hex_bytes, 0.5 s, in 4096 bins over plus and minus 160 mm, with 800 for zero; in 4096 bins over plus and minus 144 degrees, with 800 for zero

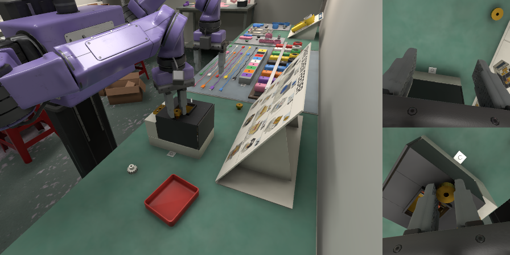R -55 311 498, 0 100 0, -92 0 -40, 24. L 50 282 722, 0 100 1, 90 0 -43, 76. Base. Camera 1244, -3 60 80, 100 5 0

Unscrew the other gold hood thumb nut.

7FA8087FC80080246AFEF800800800800800800316800800800
